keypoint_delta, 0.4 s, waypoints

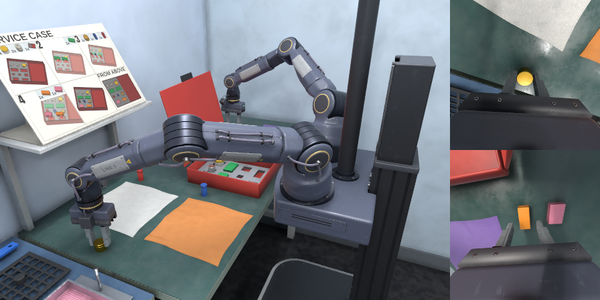R 27 588 1564, 0 100 -1, -87 0 49, 49. L -377 629 754, 1 100 0, 99 -1 -13, 34. Base. Camera 657, -1 42 91, 100 3 0

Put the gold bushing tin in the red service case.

R500500500 L532450517495500501503500500 B500500500
